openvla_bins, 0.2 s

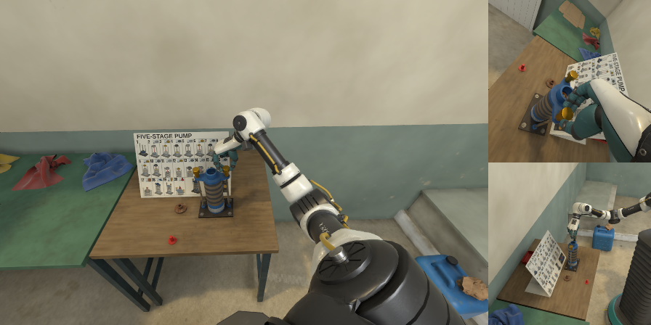R -67 19 758, -1 76 65, -99 -9 9, 19, tips 14 29 124, 23 64 125, 6 63 125, -9 40 59, -21 39 54. Base. Head -42 41. Camera 756, 0 -76 -65

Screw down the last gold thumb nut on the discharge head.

128 128 128 127 187 178 11 128 128 128 128 128 128 128 128 128 128 128 128 128 129 127 128 128 128 128 128
